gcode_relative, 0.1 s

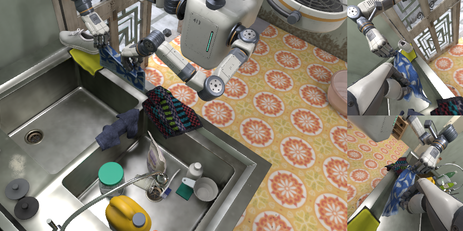R 361 -324 428, 1 0 -100, 1 100 0, 0, tips 14 41 124, 19 55 126, 4 53 126, -13 47 122, -28 49 109. L 359 -141 420, 0 0 -100, 2 100 0, 0, tips 15 -36 125, 21 -51 126, 4 -51 126, -12 -47 122, -28 -49 109. Camera 989 425 1232, -53 -28 -80, -60 79 12

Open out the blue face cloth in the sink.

T1 G91 G1 X0.9 Y-1.1 Z-8.1
T2 G91 G1 X1.1 Y-0.8 Z-8.3 A0.0 B0.1 C-0.3 S0.0
